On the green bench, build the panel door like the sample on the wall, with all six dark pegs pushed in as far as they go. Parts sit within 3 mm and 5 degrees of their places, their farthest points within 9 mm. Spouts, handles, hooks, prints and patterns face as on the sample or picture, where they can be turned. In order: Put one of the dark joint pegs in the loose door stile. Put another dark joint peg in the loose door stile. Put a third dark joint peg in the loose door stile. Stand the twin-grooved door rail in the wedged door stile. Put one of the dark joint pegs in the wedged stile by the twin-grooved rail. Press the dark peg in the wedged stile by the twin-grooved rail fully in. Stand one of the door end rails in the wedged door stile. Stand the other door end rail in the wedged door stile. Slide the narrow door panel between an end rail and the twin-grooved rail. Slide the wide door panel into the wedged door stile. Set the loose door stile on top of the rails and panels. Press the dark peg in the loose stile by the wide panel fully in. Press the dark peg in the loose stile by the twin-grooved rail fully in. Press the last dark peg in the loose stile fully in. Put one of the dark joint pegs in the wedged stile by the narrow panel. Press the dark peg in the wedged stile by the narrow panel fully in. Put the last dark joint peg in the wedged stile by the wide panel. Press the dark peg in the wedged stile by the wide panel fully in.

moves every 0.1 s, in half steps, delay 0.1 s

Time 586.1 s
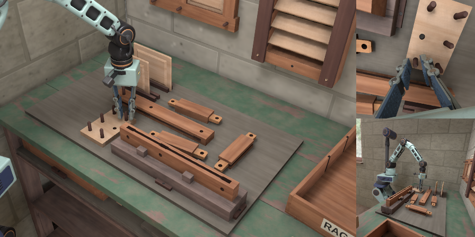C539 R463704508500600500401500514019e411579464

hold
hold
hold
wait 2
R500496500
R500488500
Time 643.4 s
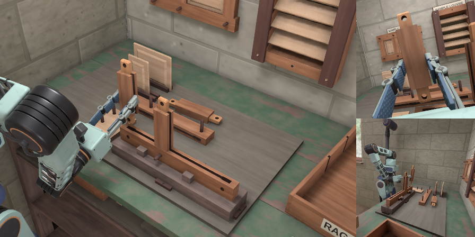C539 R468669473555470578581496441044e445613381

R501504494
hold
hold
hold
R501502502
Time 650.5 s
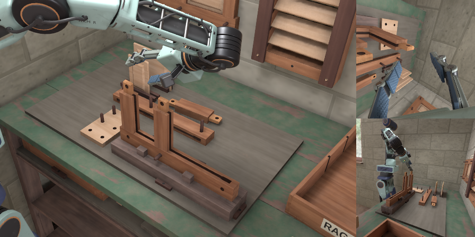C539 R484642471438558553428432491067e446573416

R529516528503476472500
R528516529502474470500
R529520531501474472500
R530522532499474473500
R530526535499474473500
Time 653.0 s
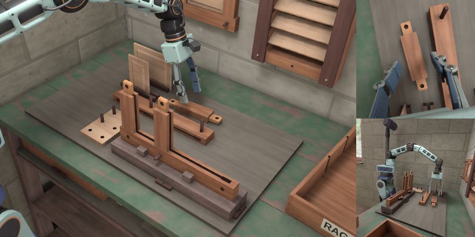C539 R515694523527595483446500416067e438592479

hold
hold
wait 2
R499508498
R500520497
R502534499
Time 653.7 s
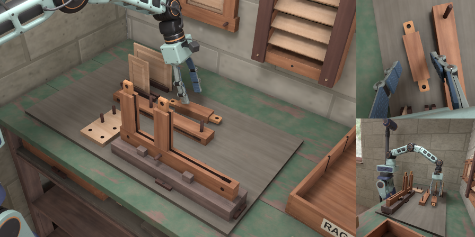C539 R515695524529594483447501415067e437593481

R501544502499502498500
R500546500
R500540500
R500526500
R498514501
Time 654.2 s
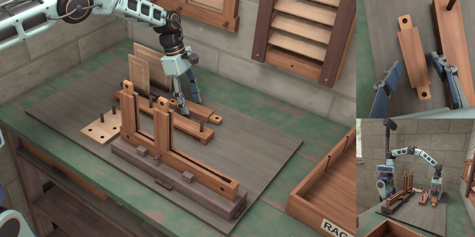C539 R515706524529594482446500416067e438601482

R498506501
R500502500
hold
R500500500500500500460
R500500500500500500460
R500500500500500500460
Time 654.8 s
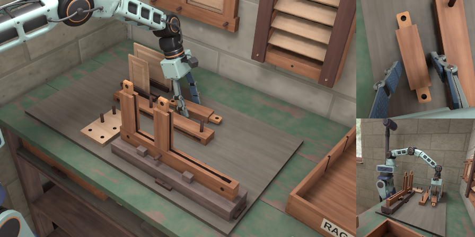C539 R515708524529594482446501416064e438603483

R500500500500500500460
R500498500500500500460
R500500500500500500490
R500500500500500500490
R500500500500500500490
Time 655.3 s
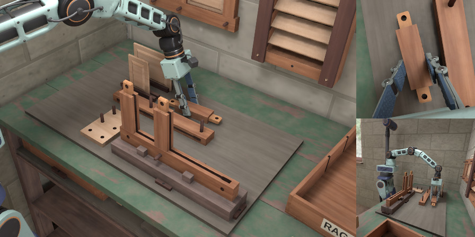C539 R515708524529594482446501416044e438603483

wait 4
R500492500
R502484499
R505466496502498499500
R510452490503496498500
R523438477509490495500
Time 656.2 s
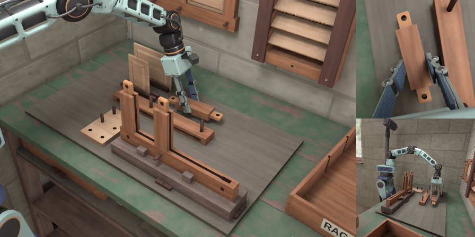C539 R516702523531594484448502415044e437596481

R534434463514484492500e511414440
R546434449517480489500
R553438438520476487500
R554442432518474484500
R551444432516472482500
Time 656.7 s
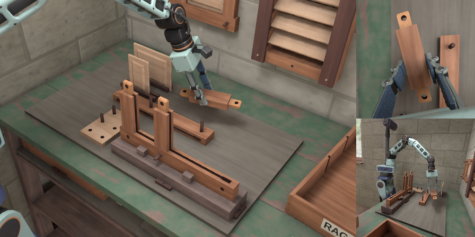C539 R528685508543590506467521408044e440574460

R546446433515472480500
R544450430514472479500
R537454428510472477500
R533458428510474477500
R530464431509474475500
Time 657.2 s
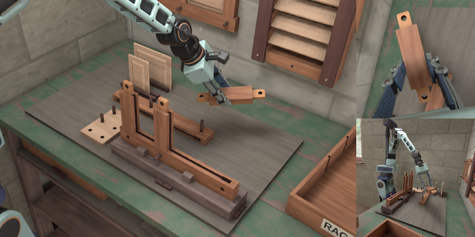C539 R539671489556578529498536407044e440563435

R527468431509474473500
R521472430508476471500
R515476432506478469500
R512480434505480468500
R508484435506482469500
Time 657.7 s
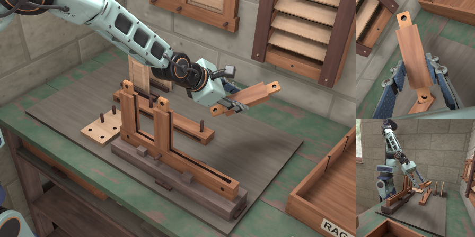C539 R544664472566560545527537411044e440563415

R503488436506482469500
R501492436507484467500
R497494438507484467500
R494498441507486467500e507544438
R491500441510486464500
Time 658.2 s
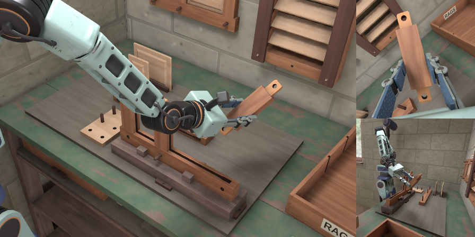C539 R544662453573533560553529420044e440571397

R490504442510488464500
R485506446510488464500
R484508447511490466500
R481512446514490466500
R479514448514490466500
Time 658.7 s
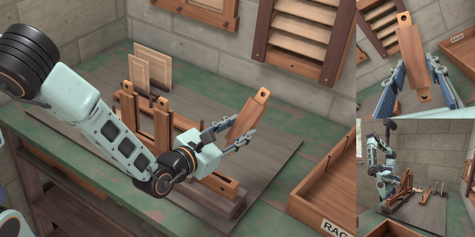C539 R541663439572505569568517428044e441585385

R476516450514490466500
R474518451516490465500e497604464
R475518456516492469500e495604471
R477518462515494473500
R482512474511496481500
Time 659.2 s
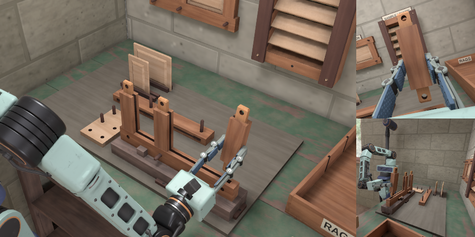C539 R533669424561472574578502437044e441616374

R488508484507496489500
R495504494503498495500
R499502498
hold
hold
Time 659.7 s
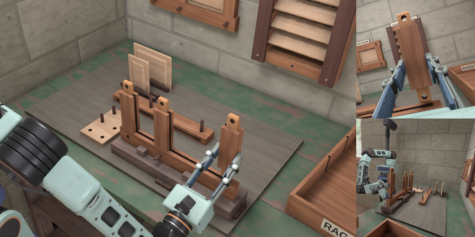C539 R531670422558466574579500438044e441622374

hold
R501500502
R501504502502500499500
R501508502
R500514503
R498518501
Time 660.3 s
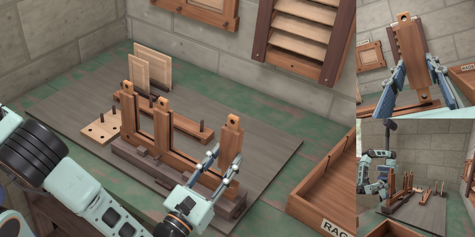C539 R532671422558465574579500438044e441625374

R500522500
R500524500
R500532500500500503500
R501544502497500505500
R501548502
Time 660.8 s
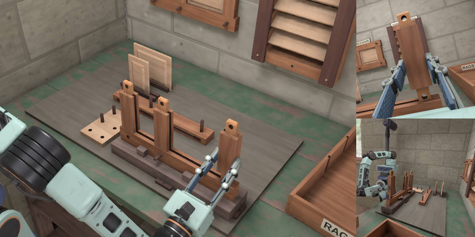C539 R532676422557464574579500439044e441631376

R500546503
R500540503497500505500
R501532502
hold
hold
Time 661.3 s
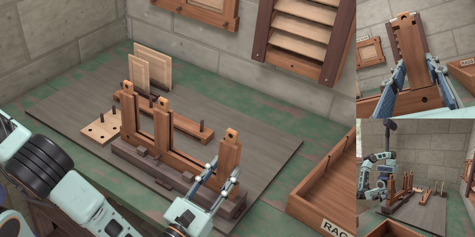C539 R532681422557465574579500439044e441635378

R498518501
hold
R498516501
R498506501500500503500
R499500498498500501513
R499498498500500500500
hold
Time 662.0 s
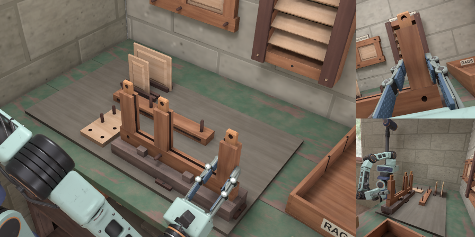C539 R532682422558465574579500439047e441634377

R500498500
R500500500
R495502494
R489506486
R479510473500500503500
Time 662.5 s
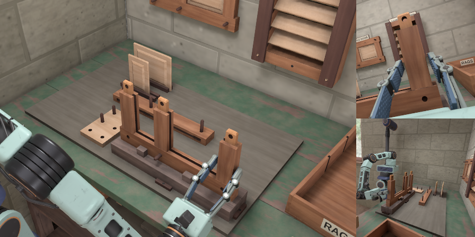C539 R531681422558465574579501439057e441634377

R471512467498502504500e479492470
R470504468499504508500e478472466
R472492474498506514500
R476478486496510521500
R479468496493512526500
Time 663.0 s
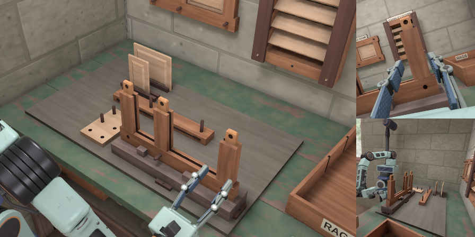C539 R524682414564472571576507435057e436623368

R481464502494512531500
R482464506494512531479
R483462511495514532500
R486462514493514533500
R486464518493514533500
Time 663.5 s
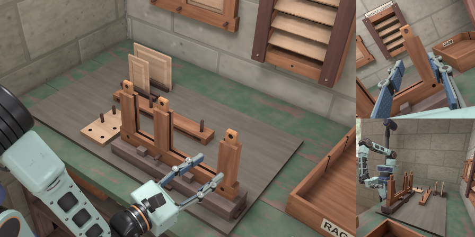C539 R518672415578497562561523424045e431590368

R489466521495512532500
R490466523493514533500e471398544
R490468526493514533500
R491470530496514534500
R494472535496514534500
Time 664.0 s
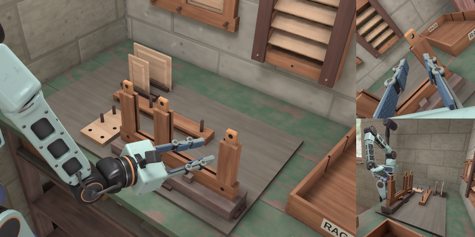C539 R515664421582523552543534416036e425567378

R495474539493514533500
R495476542493514533500
R496478547494514535500
R496480549496516534500
R498480555496516534500
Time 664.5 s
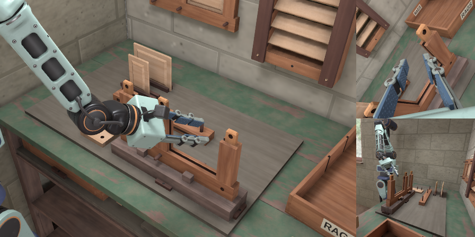C539 R514657432576551539519540410036e416546398

R497484561494514535500
R498486565493514533500
R496488569493516533500
R493492579496516534500
R491496586496516534500e526508536
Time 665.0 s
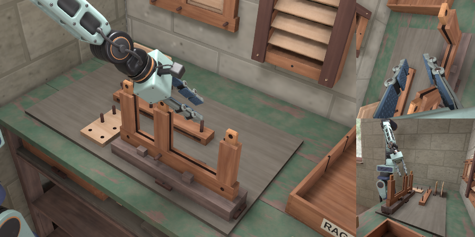C539 R513652452559577524489537408036e412540411

R489500593495516532500e535512551
R487504600495516532500e542520553
R484508599496516531500e548528554
R481510602497514528500e549532556
R478512601496512524500e546536558
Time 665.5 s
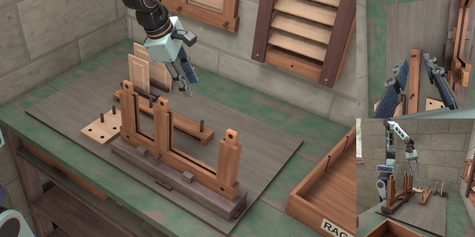C539 R509652478536592514466526410036e424546426

R474516599496512521500
R470518598498512520500
R466518598498512520500
R463522595498510517500
R460524595497510515500
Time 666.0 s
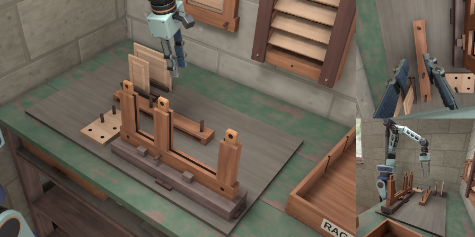C539 R501657506517598507451515414036e433557444

R456524593497510512500
R452524591497508510500
R447524588497506510500
R444526587497506510500
R443526583498506507500
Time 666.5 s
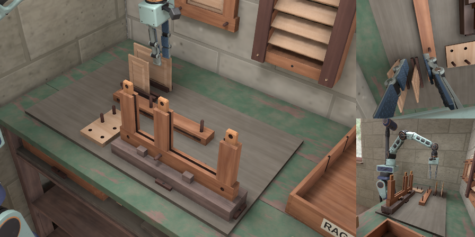C539 R488663531506600503443506418036e435568463

R441526580498506507500
R442524571498506504500
R446524560498504504500
R461516544500502503500
R475510527500502503500
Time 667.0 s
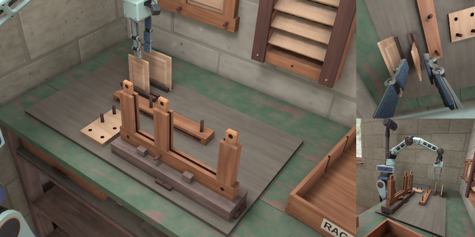C539 R474670549501600501439501421036e432575476

R489504511
R497502505
hold
hold
R502510499
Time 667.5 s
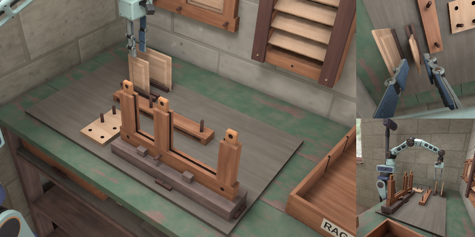C539 R471671553500600500438500421036e431578479

R500524500
R500544500
R501558502
R501560502502500499500e512528503
R500552500
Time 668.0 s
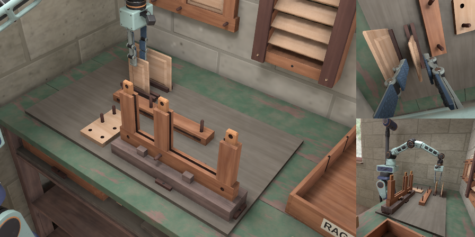C539 R471682553500600500438500421036e432581480

R500536497
R500520500
R500508500
hold
R500500500
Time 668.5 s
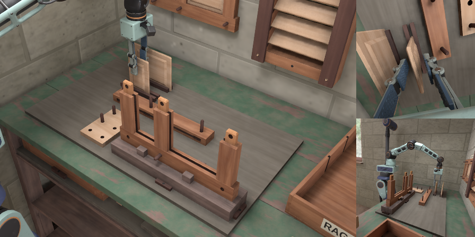C539 R471689553500600501438501421036e434585480

R501500502500500500464
hold
hold
hold
hold
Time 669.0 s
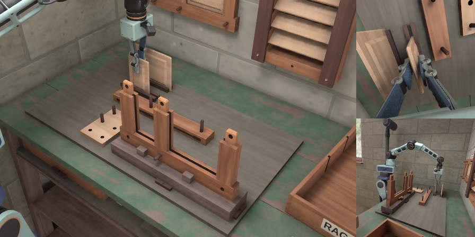C539 R471689553500600501438501421014e434586481

hold
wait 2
R500494500
R499484498
R501468494
R504454489
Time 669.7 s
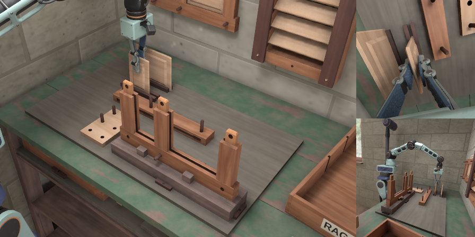C539 R471686553500600501438501421013e433583480

R507442474
R509434457
R513434436498498501500
R517436421
R517440415
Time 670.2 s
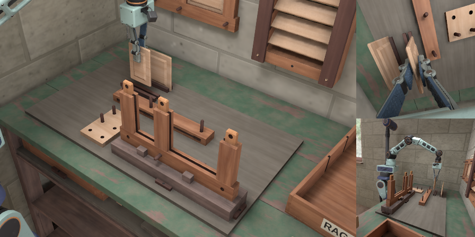C539 R473672544501600501439501421013e433572471

R519440414
R517440415
R516442414
R515442412e485456436
R514442415
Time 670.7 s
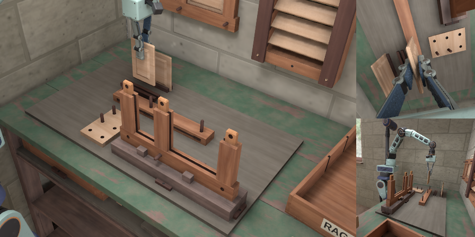C539 R478654517501600501439501421013e428553449

R516444414
R515444412
R512444412
R512444412
R510446413498502501500
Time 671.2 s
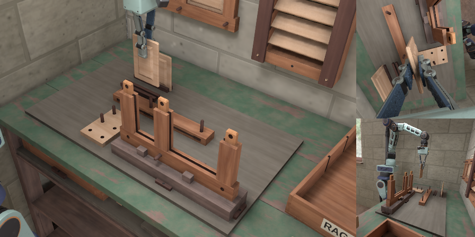C539 R482638493500600501439501421013e419543434

R510446413
R507450418
R506456429500500500500
R505468448
R505480468
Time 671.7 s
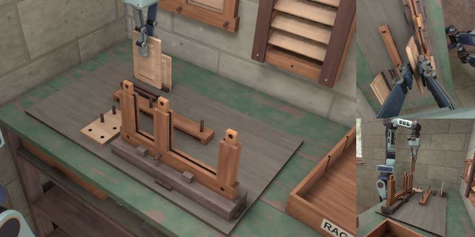C539 R484625471500600501438501421013e410537426

R504490486
hold
hold
hold
R495502497
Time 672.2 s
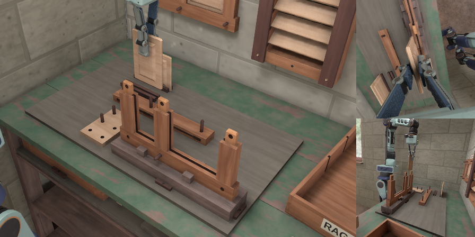C539 R484623469500600500438500421013e410537426

R492506493
R490510490
R491512489
R494516492
R495518497
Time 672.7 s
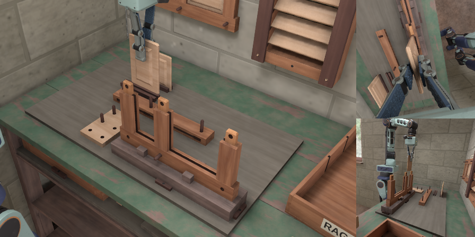C539 R482626466500600500438500421013e408536425

R499524498500502497500
R500530500
R500534500500500500500
R500538500
R500546500
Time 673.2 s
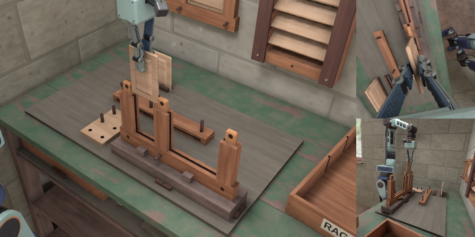C539 R482635466501600500438501422013e409537425

R500554500e522512493
R500562500
R500566500
R500566500
R499568498
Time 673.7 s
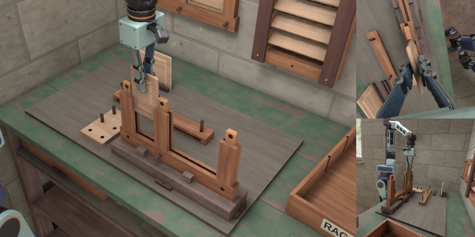C539 R482652466501600500438501422013e417541424

R499568498
R500564500
R500554500
R500542500
R500524500
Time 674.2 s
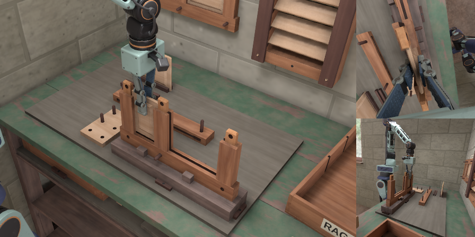C539 R482667466501600500438501422013e423545425

R500512500
R499506498
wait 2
R500502500
R500498500500500500513
R500496500
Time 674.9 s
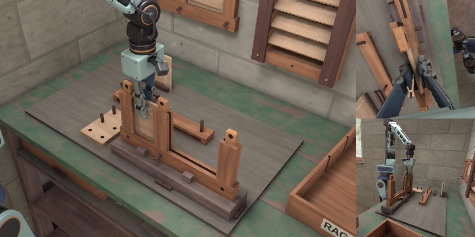C539 R482669466501600500438501422013e424546425

hold
hold
R500498500
R500490500
R500480500
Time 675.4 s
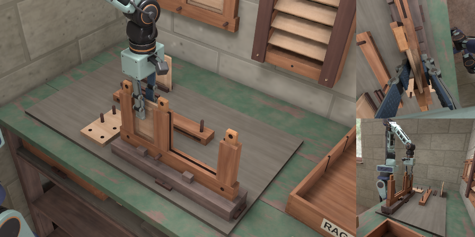C539 R482668466501600501438501422027e424546425

R500462500
R500448503
R502438506
R505438516
R510450538
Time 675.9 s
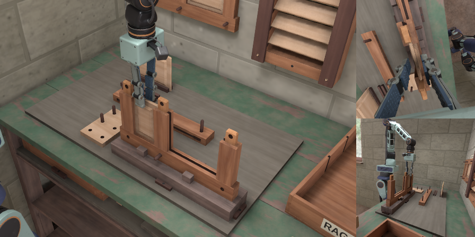C539 R482657467501600501438501422027e419542425

R513466561
R514484583501502502500
R513498597e538530539
R509508602502500499500e537534544
R506514605503500498510e532534551
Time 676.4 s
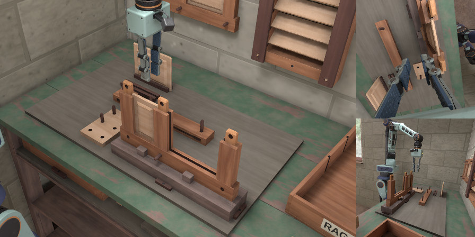C539 R485649485500600501437501422027e423545432

R500518607503500498500e529534556
R499524605503500498500
R496528602505500496500
R494530602505500496500
R492528600505500496500
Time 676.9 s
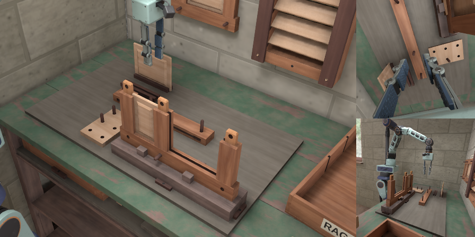C539 R485655516502600503437504422037e432558452

R492532603506498495500
R492534600506498495500
R491534601506500495500
R491534601506500495500
R491534599505498493500
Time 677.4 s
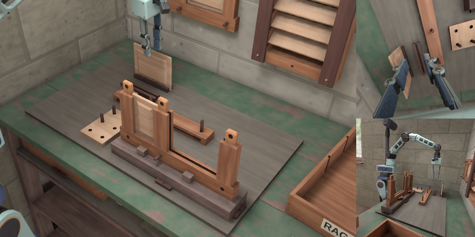C539 R483664545505600508438509422037e433572471

R494530589
R493526579505500496500
R496520559505500496500
R498512537505500496500
R500504516
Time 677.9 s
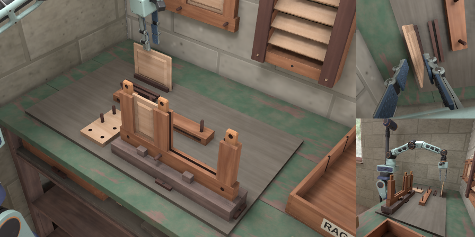C539 R481671565508599510439513422037e430586485

hold
R500500500
hold
R500502500
R500512500498500501500
R500524497497500502500
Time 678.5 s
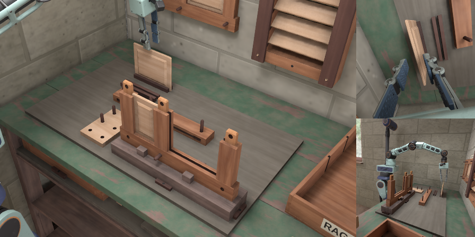C539 R481671567509599512439515422037e430587485

R498544497495498504500
R498556497494498505500
R498560497494500505500
R499552498494500502500
R497536500
